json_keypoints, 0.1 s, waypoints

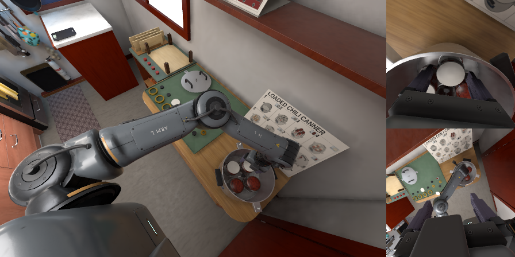R 450 -13 747, 16 11 -98, -31 -94 -16, 94. L 514 -58 100, 0 0 -100, 14 -99 0, 80. Base. Head 47 63. Camera 203 46 789, 31 33 -89, 73 -68 0
{"right": {"points": [430.4, -25.7, 864.2, 467.8, 40.7, 755.4, 432.2, -66.1, 737.7]}, "left": {"points": [513.9, -58.3, 220.1, 521.1, -108.1, 100.2, 506.7, -8.7, 100.1]}, "base": [0.0, 0.0, 0.000], "head": [0.818, 1.098]}

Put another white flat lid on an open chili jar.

{"right": {"points": [430.1, -25.4, 863.6, 466.9, 41.3, 754.8, 432.3, -65.8, 737.0]}, "left": {"points": [513.6, -58.4, 222.8, 521.2, -108.2, 102.8, 506.8, -8.8, 102.7]}, "base": [0.1, 0.2, 0.000], "head": [0.808, 1.099]}
